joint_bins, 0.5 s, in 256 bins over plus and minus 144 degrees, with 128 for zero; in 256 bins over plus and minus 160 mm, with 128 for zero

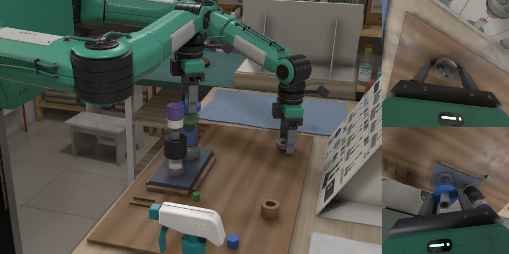R joints 88 13 -86 100 -91 94 55, 512 46 177, 0 0 -100, 51 -86 0, 57. L joints 82 26 -96 62 88 -78 -124, 742 206 33, 0 0 -100, 32 -95 0, 72. Torso joints 691. Base. Camera 859 -1105 619, -26 88 -39, 96 29 1

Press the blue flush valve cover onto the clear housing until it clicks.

128 128 128 128 128 128 128 171 128 128 128 129 128 128 128 75 128 128 128 128
